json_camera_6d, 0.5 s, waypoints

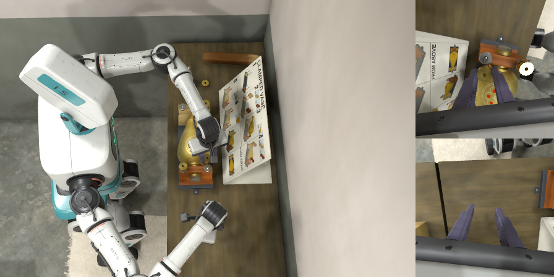R -10 323 1602, -12 39 91, 16 -90 41, 46. L -2 73 1715, -2 41 91, -93 32 -17, 31. Base. Camera 1769, 2 -41 -91
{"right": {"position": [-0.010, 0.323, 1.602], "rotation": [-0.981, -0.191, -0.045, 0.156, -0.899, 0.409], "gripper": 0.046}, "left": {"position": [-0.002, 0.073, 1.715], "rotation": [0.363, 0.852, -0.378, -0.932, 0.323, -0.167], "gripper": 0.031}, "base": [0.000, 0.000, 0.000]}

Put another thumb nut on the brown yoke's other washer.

{"right": {"position": [-0.010, 0.323, 1.602], "rotation": [-0.981, -0.190, -0.045, 0.156, -0.899, 0.408], "gripper": 0.046}, "left": {"position": [0.000, 0.088, 1.709], "rotation": [0.363, 0.851, -0.379, -0.932, 0.323, -0.168], "gripper": 0.021}, "base": [0.000, 0.000, 0.000]}
